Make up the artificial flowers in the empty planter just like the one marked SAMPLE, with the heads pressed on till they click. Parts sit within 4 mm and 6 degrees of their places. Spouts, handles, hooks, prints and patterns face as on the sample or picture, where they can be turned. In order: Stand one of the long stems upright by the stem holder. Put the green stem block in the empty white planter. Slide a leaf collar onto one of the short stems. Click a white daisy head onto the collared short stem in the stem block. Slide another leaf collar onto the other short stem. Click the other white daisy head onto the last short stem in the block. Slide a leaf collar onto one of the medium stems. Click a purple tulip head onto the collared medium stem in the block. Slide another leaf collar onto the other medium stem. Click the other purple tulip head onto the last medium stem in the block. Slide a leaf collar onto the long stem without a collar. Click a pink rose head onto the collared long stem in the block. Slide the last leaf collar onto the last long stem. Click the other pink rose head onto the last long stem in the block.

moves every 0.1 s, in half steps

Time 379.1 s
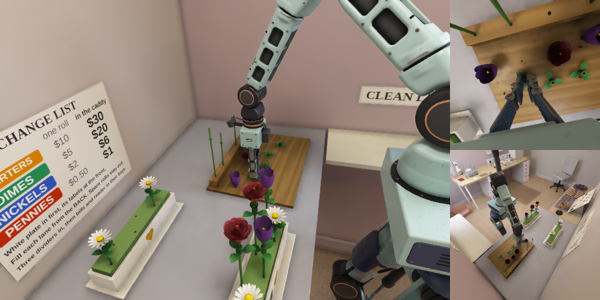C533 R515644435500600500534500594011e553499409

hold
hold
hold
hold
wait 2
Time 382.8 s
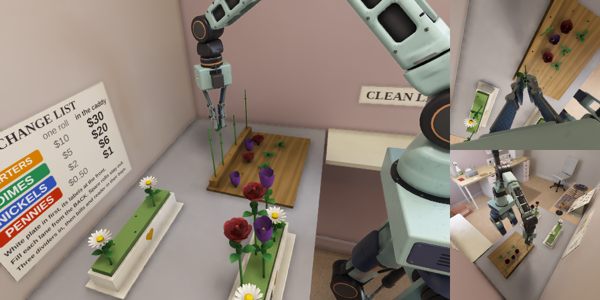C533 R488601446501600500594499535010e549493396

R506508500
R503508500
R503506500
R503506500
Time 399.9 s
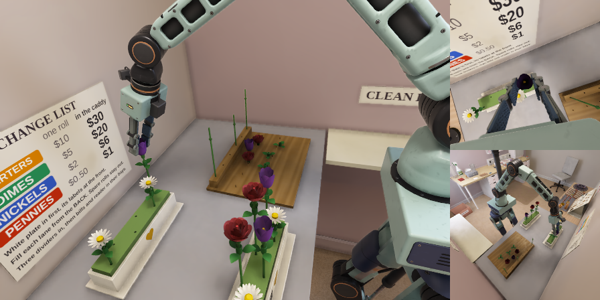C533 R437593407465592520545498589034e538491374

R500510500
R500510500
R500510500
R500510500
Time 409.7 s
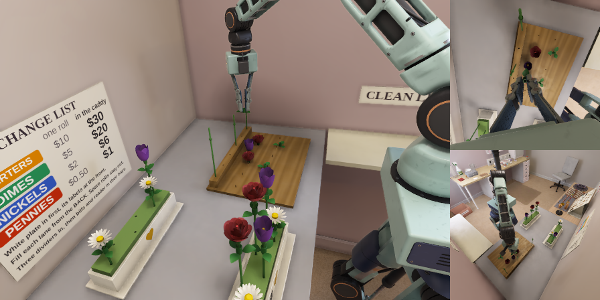C533 R509600475501600499600499507010e553497407

R457478517501528501500
R462494515501522501500
R476508510500514500500
R491518503500506500500
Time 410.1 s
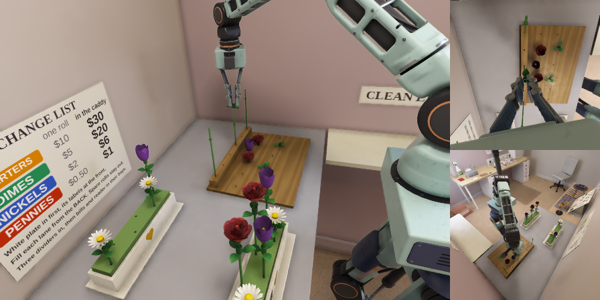C533 R501597478501600499599499490010e548503408

R499514501
hold
hold
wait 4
R501502499
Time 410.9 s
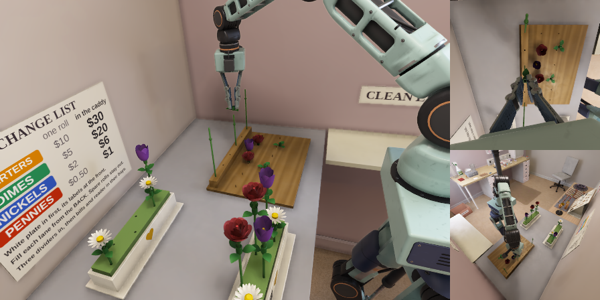C533 R501599478501600500599499489010e548503409

R500504497
R497508497
R497508497
R499508499
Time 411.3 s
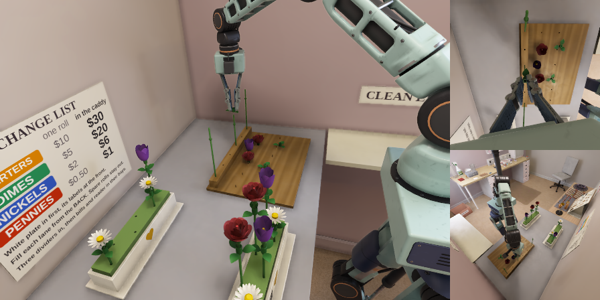C533 R501601478501600500599499489010e548503409

R499508499
R499508499
R499508499
R500508500
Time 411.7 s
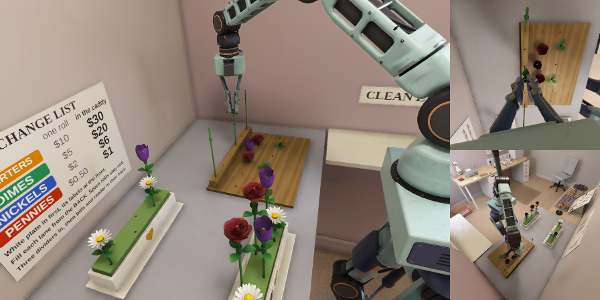C533 R501602477501600500599499489010e547504409

R500510500
R500510500
R500512500
R500512500
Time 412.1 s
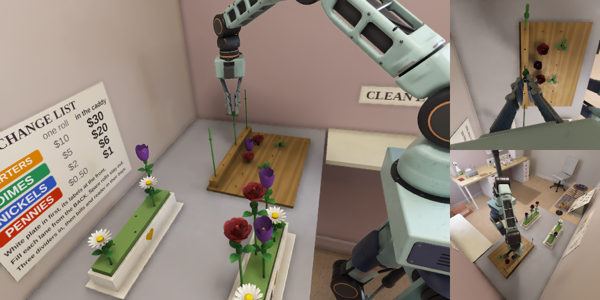C533 R501605477501600500599499489010e547505409

R501512501
R501512501
R501514501
R500514500
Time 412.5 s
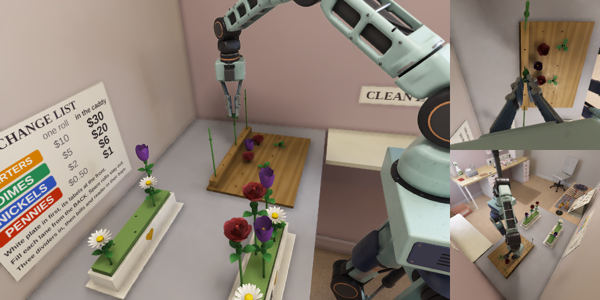C533 R501607478501600500599499489010e547505410

R500514500
R501512501
R500512503
R500512503
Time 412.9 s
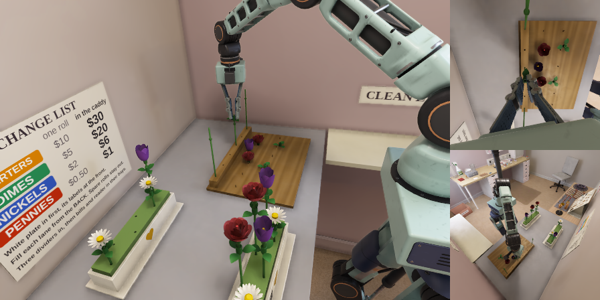C533 R501609478501600500599499489010e546507410

R499512501
R500512500
R501514501
R501514501
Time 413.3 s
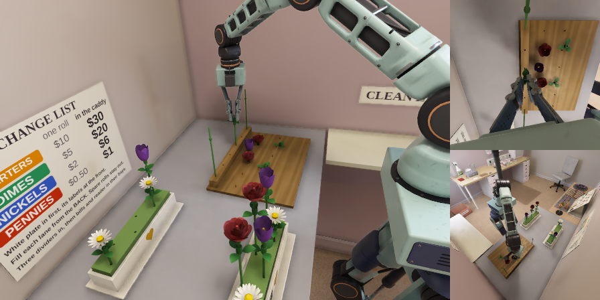C533 R501612478501600500599499489010e546508411

R501512501
R499512501
R499512501
R500512500
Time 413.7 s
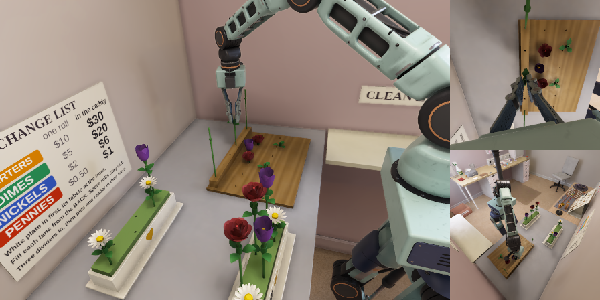C533 R501613478500600500599500489010e545508411

hold
hold
R500506503
R500500503500500500510
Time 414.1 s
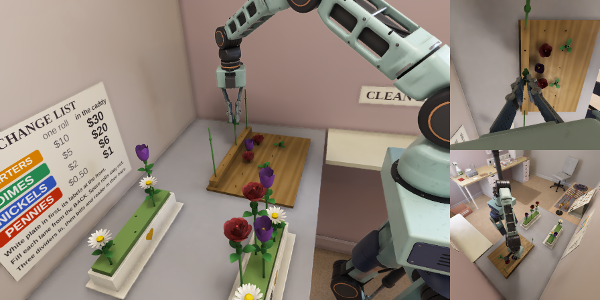C533 R501613478500600500599500489010e545508411

R500500500500500500509
R500500500
hold
hold
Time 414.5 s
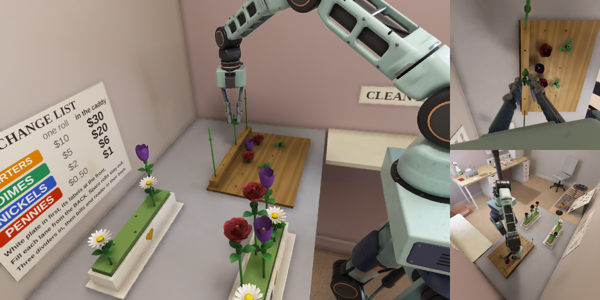C533 R501613478500600500599500489019e546508411

hold
R500484500
R500466500
R501452499500496500500
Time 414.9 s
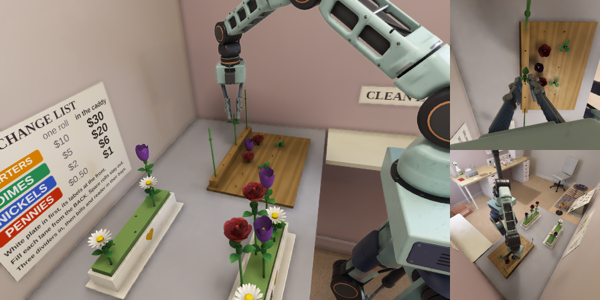C533 R501608478500600500599500490019e546507411

R503452497499492501500
R510464499500482506500
R521476499501472507527
R527490496500468508500
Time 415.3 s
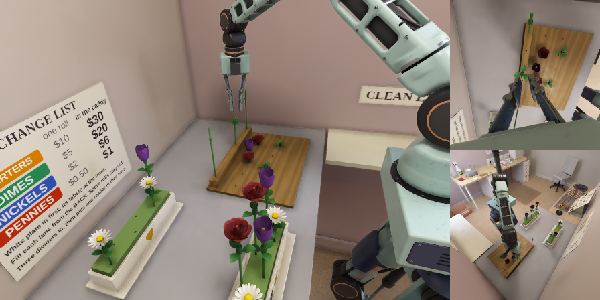C533 R504601478496600500600504505022e551501409

R528500497500466508500
R527508496503464509500
R524510496503464509500
R521512496503466509500
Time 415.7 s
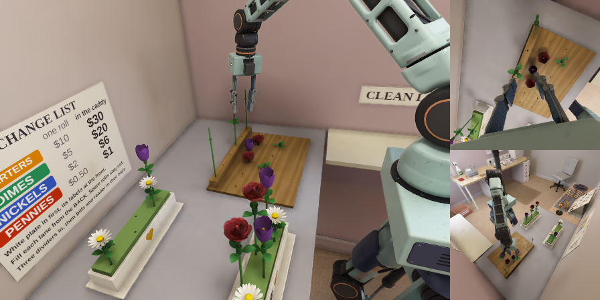C533 R510603477490599500594510532046e558496409

R520514497503466509500
R518514499503466509500
R516516499506466509500
R514520497506466509500
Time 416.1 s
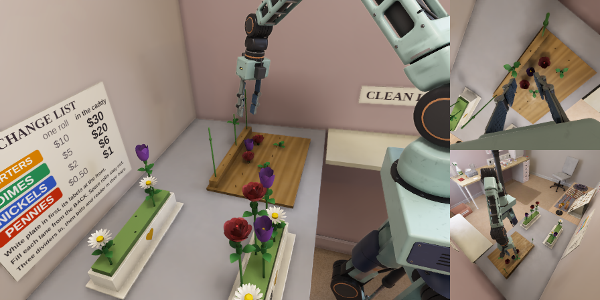C533 R513606476483599500582514555046e565494411

R514518497506466509500
R513518499506466509500
R510520499507466507500
R507522499508466509500
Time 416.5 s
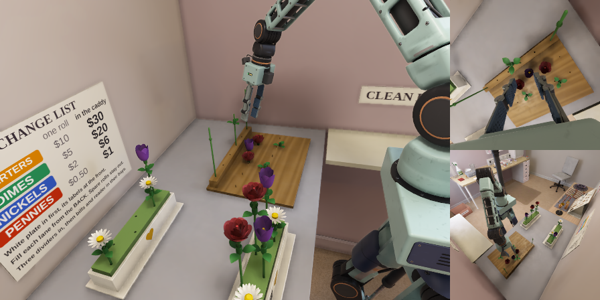C533 R516611476477597499564515575046e570494414

R507522499508466509500
R507522499508466509500
R506524497508466509500
R503524500510468510500
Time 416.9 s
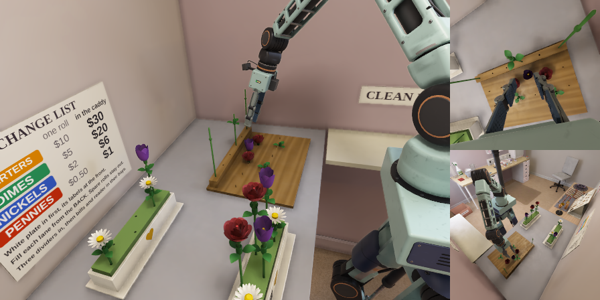C533 R517616475471596499542513590046e576495418

R501524499510468510500
R499526499510468510500
R499526499511468509500
R497528500511468509500
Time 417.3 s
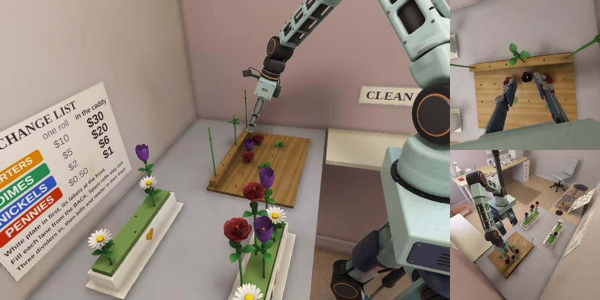C533 R517621475465594499518508598046e582498422

R497528500511470509500
R496526501510476507500
R494522500508482506500
R496516499506488503500
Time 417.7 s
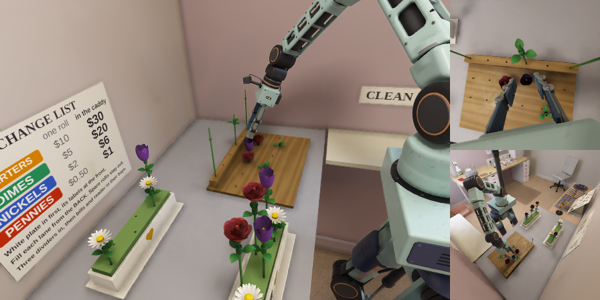C533 R516627475460592499500501600046e586503427

R500514500503494503500
R500508500
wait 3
R500500500
hold
hold
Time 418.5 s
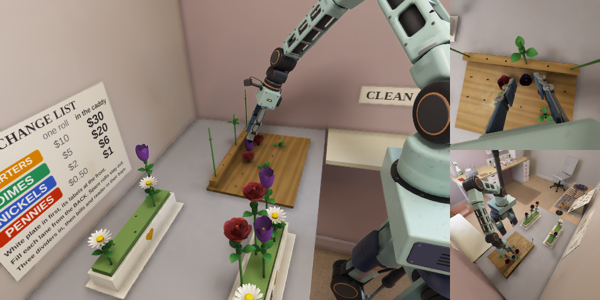C533 R516628475459591499499500600046e587504428

R497510500
R496522499
R494530500
R494532500
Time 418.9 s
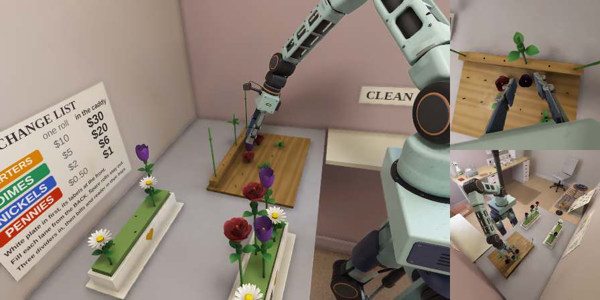C533 R515633475459591499499501600046e586507430

R497534500
R500534500
R500526500
R500518500
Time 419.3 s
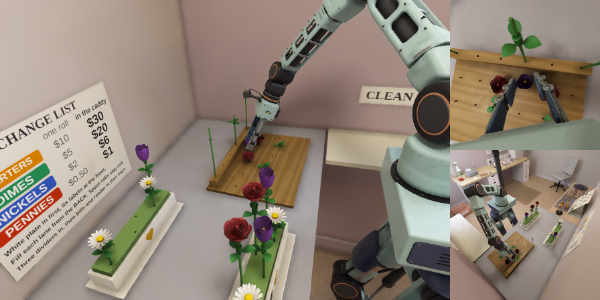C533 R514639475459591499499501600046e585511433

R500508500
hold
hold
R500500500500500500467
hold
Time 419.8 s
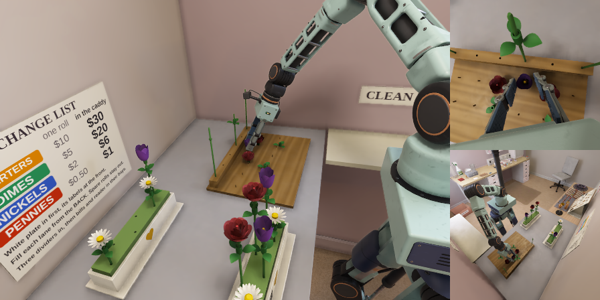C533 R514640475459591499499500600044e585512433

hold
hold
hold
hold
